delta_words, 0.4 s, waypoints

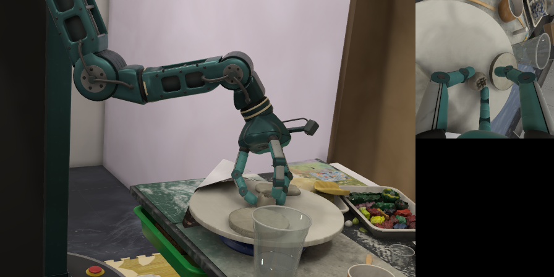R 150 422 1093, 13 80 -59, -72 -34 -61, 44, tips 0 -31 153, 26 15 152, -27 15 152. Camera 515, 2 28 96, 100 -9 0

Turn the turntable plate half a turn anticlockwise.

R left 5 up 19 tipaway 3 ccw 5 tipright 3 open 5t500498500i503502500m498501500
